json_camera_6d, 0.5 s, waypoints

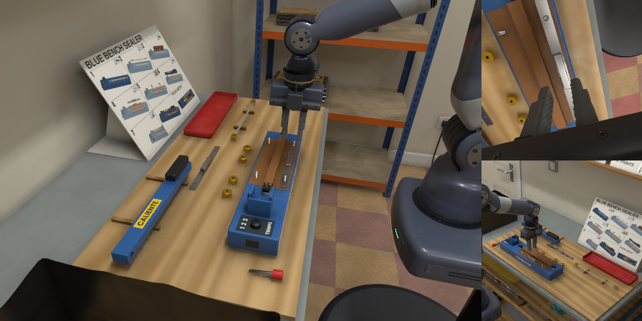R 120 -64 846, -2 84 54, 97 15 -19, 24. Base. Camera 1408, 2 -84 -54
{"arm": {"position": [0.120, -0.064, 0.846], "rotation": [0.239, -0.521, 0.819, 0.971, 0.147, -0.190], "gripper": 0.024}, "base": [0.000, 0.000, 0.000]}

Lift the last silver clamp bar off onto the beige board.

{"arm": {"position": [0.120, -0.009, 0.881], "rotation": [0.240, -0.520, 0.820, 0.971, 0.145, -0.192], "gripper": 0.024}, "base": [0.000, 0.000, 0.000]}
